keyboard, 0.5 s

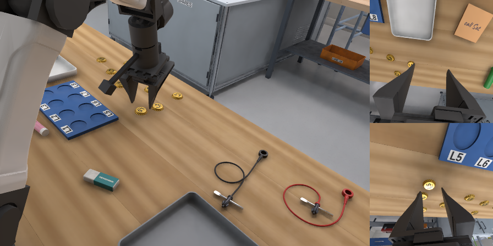R -61 402 620, 9 97 24, -93 0 37, 46. L -307 319 887, 2 100 -3, -64 4 77, 75. Camera 428, 6 59 80, 99 -11 0

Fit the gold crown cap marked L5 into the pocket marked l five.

R> d3 f6 s2 x4
